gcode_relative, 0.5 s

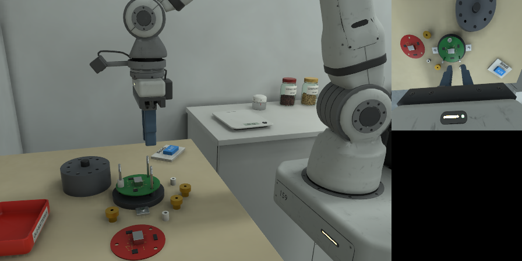R 459 -93 120, 1 0 -100, -1 -100 0, 21. Base. Camera 551 519 343, -28 -90 -32, -96 29 1

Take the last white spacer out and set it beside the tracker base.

G91 G1 X56.3 Y13.5 Z-38.2
